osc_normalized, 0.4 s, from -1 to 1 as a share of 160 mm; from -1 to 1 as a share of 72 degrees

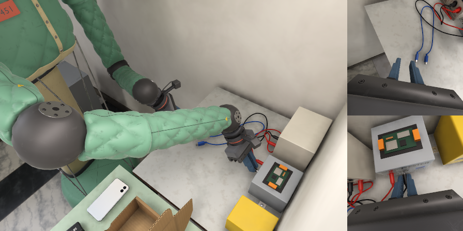R 907 100 51, 56 -8 -83, -14 -99 -1, 10. L 601 158 88, 41 41 -82, 71 -71 0, 24. Base. Camera 953 -365 810, -40 53 -75, 85 52 -9

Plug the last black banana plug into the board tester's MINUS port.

[0.054, -0.011, 0.002, 0.000, 0.000, 0.000, 1.00, -0.002, -0.001, 0.002, 0.000, 0.000, 0.000, 0.56, 0.000, 0.000, 0.000]
